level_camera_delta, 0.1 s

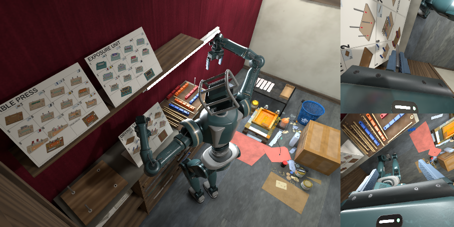R 313 932 1322, 0 100 0, 84 0 54, 110. L -195 1211 852, 0 100 1, 79 1 -61, 9. Base. Camera 1430, -1 74 67, 100 1 0

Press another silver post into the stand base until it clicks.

R500500501 L500500501500500500491 B489529500
